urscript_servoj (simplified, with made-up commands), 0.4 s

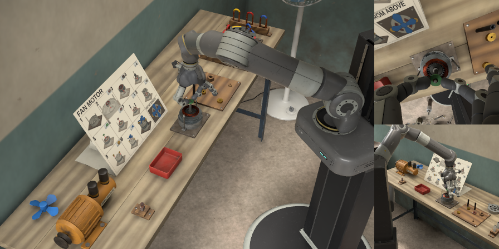R joints 22 60 -55 95 39 68 48, 356 -503 120, 0 0 -100, -96 -26 0, 19, tips 0 -24 158, 30 109 169, 0 18 160, -30 109 169. Torso joints 829. Base. Camera 1038 910 1442, -31 -66 -68, -90 43 -1
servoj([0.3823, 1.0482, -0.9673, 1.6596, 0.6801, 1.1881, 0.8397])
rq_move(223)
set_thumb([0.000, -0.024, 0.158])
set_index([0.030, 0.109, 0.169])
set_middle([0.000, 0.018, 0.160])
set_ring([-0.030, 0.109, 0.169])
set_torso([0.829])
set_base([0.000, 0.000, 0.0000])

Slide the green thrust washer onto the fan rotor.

servoj([0.3896, 1.0931, -0.9521, 1.6549, 0.7337, 1.1617, 0.8270])
rq_move(247)
set_thumb([0.000, -0.021, 0.157])
set_index([0.030, 0.108, 0.169])
set_middle([0.000, 0.013, 0.158])
set_ring([-0.030, 0.108, 0.169])
set_base([0.000, 0.000, 0.0001])
